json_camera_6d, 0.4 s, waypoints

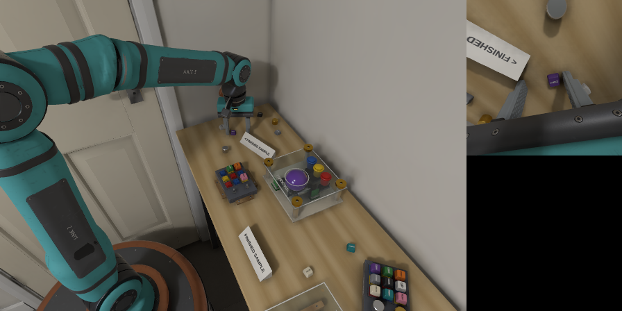R 15 -83 963, 7 71 70, -99 -1 11, 56. Camera 632, -7 -71 -70
{"arm": {"position": [0.015, -0.083, 0.963], "rotation": [-0.082, 0.708, -0.702, -0.994, -0.008, 0.108], "gripper": 0.056}}

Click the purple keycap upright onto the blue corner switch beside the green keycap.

{"arm": {"position": [0.015, -0.083, 0.962], "rotation": [-0.082, 0.708, -0.702, -0.994, -0.008, 0.108], "gripper": 0.000}}
